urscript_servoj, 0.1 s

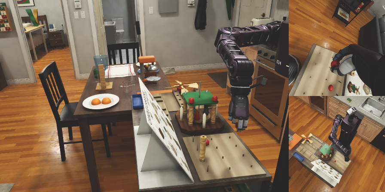R joints 94 -14 -104 72 93 -60 17, 414 230 168, -11 -31 -94, 33 89 -33, 18, tips 13 23 104, 19 52 105, 6 55 105, -8 36 47, -18 35 43. Torso joints 757. Base. Camera 800 914 617, -6 -91 -40, -99 9 -5
servoj([1.6464, -0.2496, -1.8153, 1.2604, 1.6297, -1.0461, 0.3010])
rq_move(199)
set_thumb([0.013, 0.023, 0.104])
set_index([0.019, 0.052, 0.105])
set_middle([0.006, 0.055, 0.105])
set_ring([-0.008, 0.036, 0.047])
set_little([-0.018, 0.035, 0.043])
set_torso([0.757])
set_base([0.000, 0.000, 0.0000])

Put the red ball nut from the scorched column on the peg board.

servoj([1.4569, -0.2602, -1.7992, 1.2193, 1.3773, -0.9855, 0.3930])
rq_move(246)
set_thumb([0.014, 0.033, 0.101])
set_index([0.019, 0.047, 0.104])
set_middle([0.006, 0.051, 0.103])
set_base([0.000, 0.000, 0.0002])
